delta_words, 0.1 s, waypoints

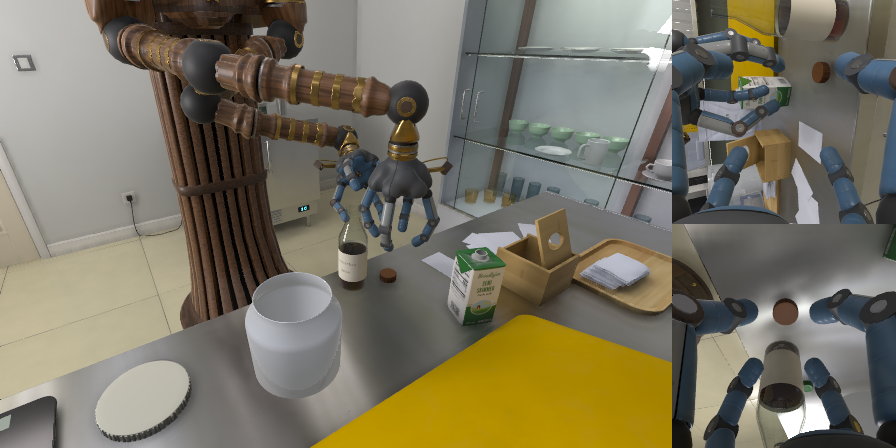R 131 393 704, 0 100 0, -45 0 -89, 73, tips 0 -47 179, 46 0 178, 0 46 178, -46 0 178. L 83 371 839, 21 34 -92, -83 56 2, 128, tips 0 74 179, 74 0 179, 0 -74 179, -74 0 179. Camera 508, 0 46 89, 100 1 0

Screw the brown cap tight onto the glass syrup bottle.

R left 1 down 30 tipaway 0 open 1t500500500i501500500m500501500r499500500 L left 30 down 14 near 31 tipnear 4 cw 3 tipright 9 open 1t500500500i499500500m500500499r500500499
